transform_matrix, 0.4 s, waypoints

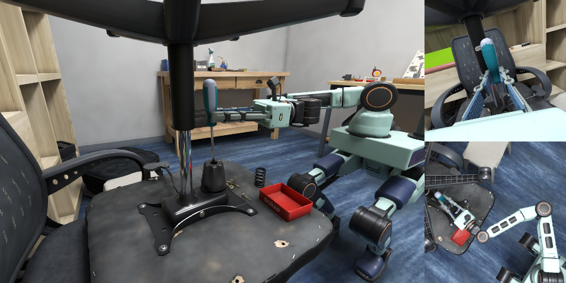R 702 -35 784, 99 -16 2, -16 -99 1, 21. Base. Camera 942 390 886, -45 -83 -33, -88 47 0
matrix: -0.019 -0.160 0.987 0.702 0.018 -0.987 -0.160 -0.035 1.000 0.014 0.021 0.784; gripper: 0.021
base: 0.000 0.000 0.000

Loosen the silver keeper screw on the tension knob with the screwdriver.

matrix: -0.007 -0.531 0.847 0.706 0.014 -0.847 -0.531 -0.033 1.000 0.008 0.014 0.785; gripper: 0.000
